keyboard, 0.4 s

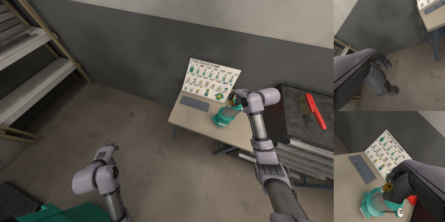R 412 589 391, 0 100 -1, -3 1 100, 28, tips 15 25 124, 22 68 125, 5 68 125, -11 41 63, -27 38 57. L -286 659 82, -5 100 -2, 12 -1 -99, 60, tips 15 -10 125, 24 -84 126, 5 -84 125, -14 -85 122, -36 -84 109. Base. Camera 1643, 0 87 49, 100 0 0

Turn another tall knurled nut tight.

R> f1 s1 q36 x1 little 0 -1 2
